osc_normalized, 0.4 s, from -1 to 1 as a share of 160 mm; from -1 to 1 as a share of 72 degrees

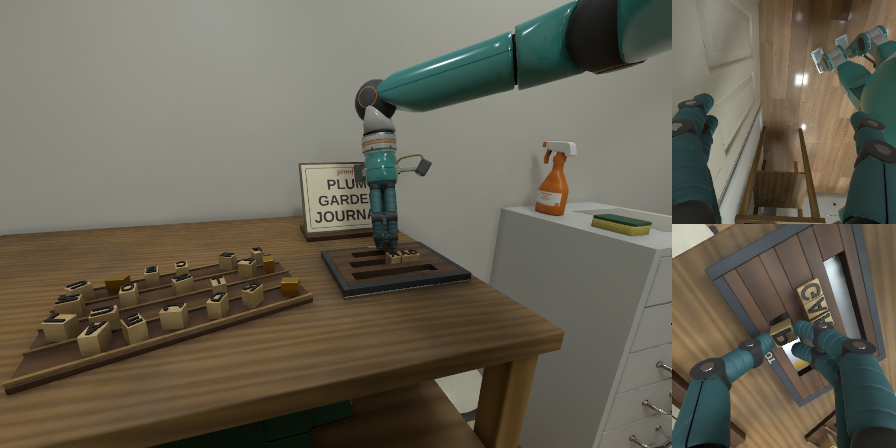R 438 -469 38, -21 11 -97, -56 80 21, 16, tips 0 -17 145, 12 16 147, -12 15 146. L 193 339 275, 1 0 -100, -50 -87 -1, 126, tips 0 75 145, 12 -74 147, -12 -74 147. Base. Head -46 16. Camera 168 -67 199, 67 -69 -27, -72 -70 0

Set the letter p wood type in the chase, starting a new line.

[-0.032, -0.012, -0.016, -0.053, -0.093, 0.000, 0.98, 0.000, 0.000, 0.000, 0.000, 0.000, 0.000, 0.000, 0.000, 0.000, 0.000, 0.000, 0.000, 0.000, 0.000, 0.000, -1.00, 0.000, 0.000, 0.000, 0.000, 0.000, 0.000, 0.000, 0.000, 0.000, 0.000, 0.000, 0.000, 0.000, 0.000]
